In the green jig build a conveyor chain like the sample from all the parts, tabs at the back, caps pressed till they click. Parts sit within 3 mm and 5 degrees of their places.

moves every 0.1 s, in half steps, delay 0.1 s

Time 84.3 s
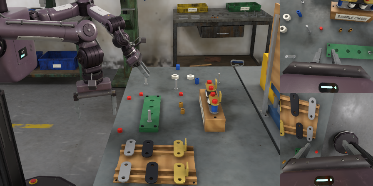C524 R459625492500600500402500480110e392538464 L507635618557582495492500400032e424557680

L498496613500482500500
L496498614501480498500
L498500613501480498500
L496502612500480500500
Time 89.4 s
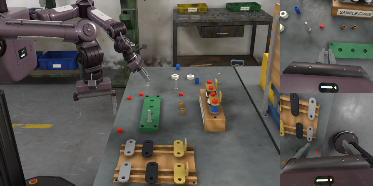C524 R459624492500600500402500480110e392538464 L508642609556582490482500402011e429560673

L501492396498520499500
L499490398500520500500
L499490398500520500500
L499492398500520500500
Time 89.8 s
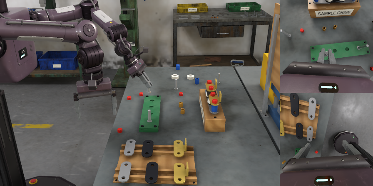C524 R459624492500600500402500480110e392538464 L509641585554582481467500406011e436560658

L499496398498520499500
L499504405498520499500
L499528430500514500500
L498548460500508500500
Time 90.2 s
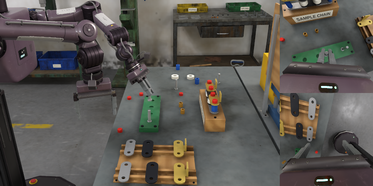C524 R459625491500600500402500480110e392538464 L509642563550582473454500411011e440562644

L498548486
L499532502
L496514505498500499500
hold
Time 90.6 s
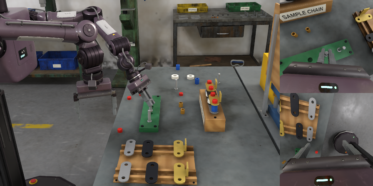C524 R459625492500600500402500480110e392538464 L509651560550582472452500412011e441567642

hold
hold
hold
hold
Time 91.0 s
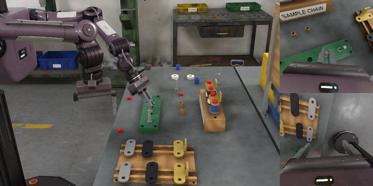C524 R459625491500600500402500480110e392538464 L509651560550582472452500412011e441567642

L498498503
L498498506
hold
hold
hold
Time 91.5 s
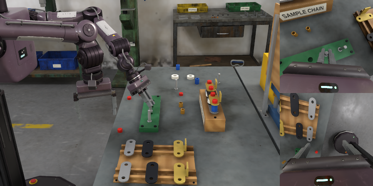C524 R459625492500600500402500480110e392538464 L509651561550582472452500412011e440567642

L499504502
L499508502
L498510503
L498510503
L496510502e502504491
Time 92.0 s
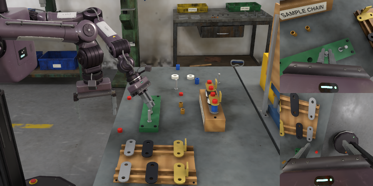C524 R459625491500600500402500480110e392538464 L509653561550582472452500412011e441568642

L497508500e503502490
L499504502
hold
hold
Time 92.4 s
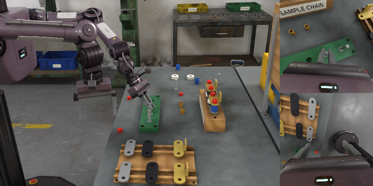C524 R459625491500600500402500480110e392538464 L509655560550582472452500412011e441568641

L498498503500500500513
hold
hold
hold
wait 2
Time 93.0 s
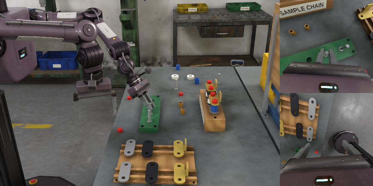C524 R459625491500600500402500480110e392538464 L509655561550582472452500412024e441568641

L499496502
L499486502
L499470502
L498442503
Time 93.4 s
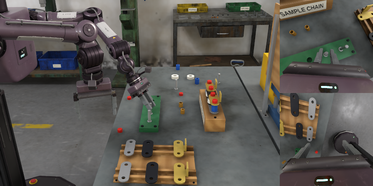C524 R459625491500600500402500480110e392538464 L509652560550582472452500413024e441567641

L498420503
L496410502
L498416503
L499436502
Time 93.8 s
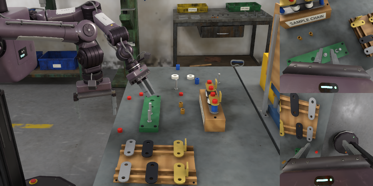C524 R459624492500600500402500480110e392538464 L509634561550582472452500412024e440558644

L499460502
L498482503
hold
hold
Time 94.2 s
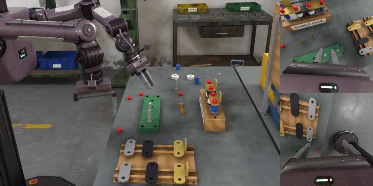C524 R459625491500600500402500480110e392538464 L509629561550582472452500412024e439555644

hold
B504503498
B512510495
B520517491
B528522487
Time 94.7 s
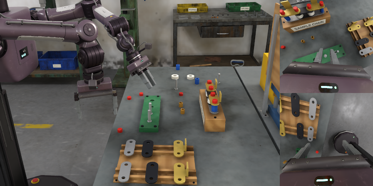C524 R462624493500600501402501481110e395538467 L513628561550582472450500413024e445556646

L505502507 B534527485
B539531483
B542533481
B544534480
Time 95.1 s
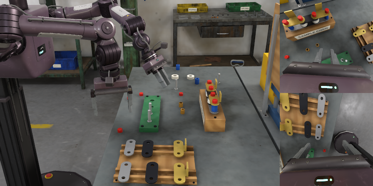C524 R477625498500600500401500486110e407538475 L531629564548582469446500416024e467556652

B545535480
B543534480
B540532482
B535528484
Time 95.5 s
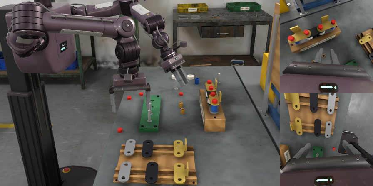C524 R492625503500600500400500492110e421538484 L551629565546582466441500419024e491555657

B529523487
B522517490
B514511493
B506505497
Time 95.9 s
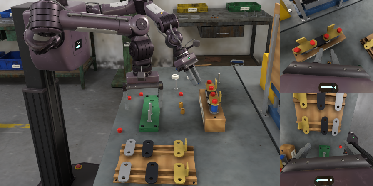C524 R501625505500600500400500496110e429538488 L561629565544582464438499421024e505555659

hold
hold
hold
hold
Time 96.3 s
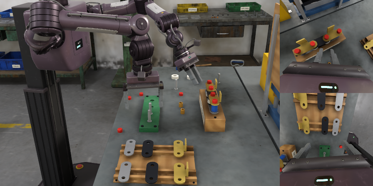C524 R500624505500600500400500496110e429538488 L560628565545582465438500421024e505555659

hold
hold
hold
hold
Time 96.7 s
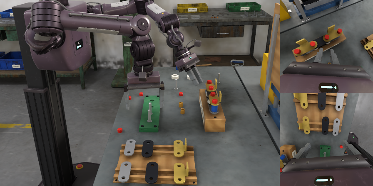C524 R501625505500600500400500496110e430538488 L561629565545582465438500421024e505556659

hold
R491508498500502500460 L496500515500498500508
R484520495500504500460 L492502532502496501500
R469540488500508500460 L488502557500490503500
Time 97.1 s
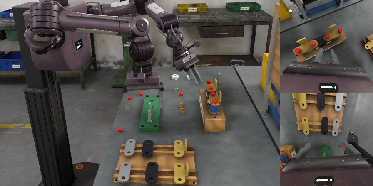C524 R499627504500600501400500497110e428539487 L560629568545583466439500420024e505555661

R455556480498512499500 L484502579500486503500
R446568475498514499500 L478504595502482504500
R446572475500514500460 L477506604503480505500
R459574481500510500468e484548482 L478508605503482505500
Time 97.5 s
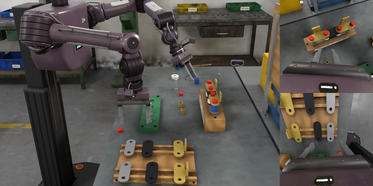C524 R489641498500600500400500507068e420547481 L556630587547584473450499413032e503555676

R476572491500506500500e497546488 L478508605503482505500
R490554497e509538495 L480508606503482505500
R497532500 L478508605502484504500
R498514503 L475508605502486504500
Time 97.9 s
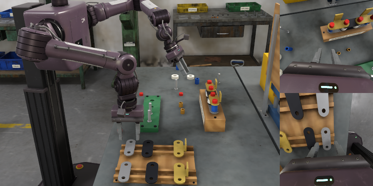C524 R486654497500600501400500510051e419555479 L552632610547586480462499408032e497556693

L475508605502484504500e461502566
L478512602502482504500
L480522594503482505500
L485544564
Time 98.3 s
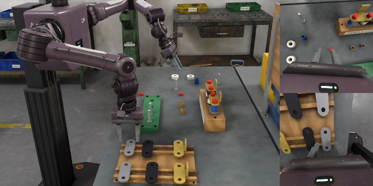C524 R485654497500600500400500510051e419556479 L547635632546588487474500403032e488558708

R500500500 L491562534502496501500
L497552513
L499534502
L496516499
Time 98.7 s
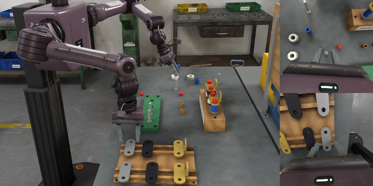C524 R486655497500600500400500510051e420556479 L546646636546588489476500403032e487562710

hold
hold
hold
L500498500
hold
